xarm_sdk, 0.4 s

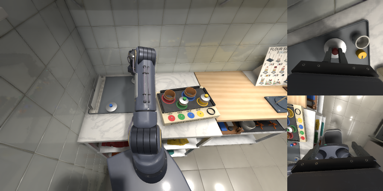R 369 -79 463, 0 0 -100, 0 -100 0, 110. L 207 755 34, 0 0 -100, 72 -69 0, 21. Base. Head 68 52. Camera 0 72 717, 23 57 -79, 93 -37 0
right.set_servo_cartesian([368.8, -78.9, 463.4, 179.9, 0.1, 0.0])
right.set_gripper_position(850)
left.set_servo_cartesian([206.5, 754.5, 34.0, 179.9, 0.1, 46.4])
left.set_gripper_position(160)
base.move(0.0, 0.0, 0.0)
head.move(68.0, 52.1)

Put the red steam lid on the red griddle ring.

right.set_servo_cartesian([368.8, -78.9, 463.4, 180.0, 0.1, 0.0])
left.set_servo_cartesian([207.6, 752.3, 64.4, 179.9, 0.1, 46.4])
left.set_gripper_position(137)
head.move(67.8, 52.0)
